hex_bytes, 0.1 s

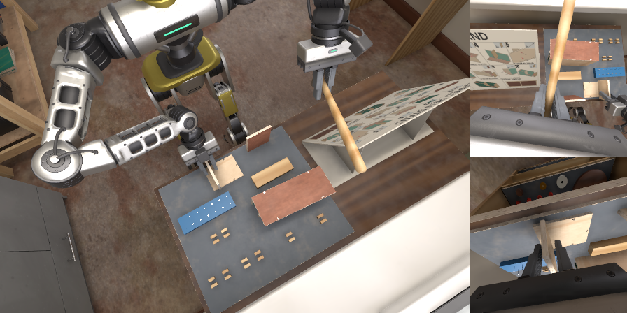R -127 745 233, 21 90 -39, 88 0 48, 25. L 175 491 336, 10 91 -41, -97 1 -23, 12. Base. Camera 806, -6 94 34, 100 6 0

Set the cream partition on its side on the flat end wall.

800800800800800800B79800800800800800800FFF800800800
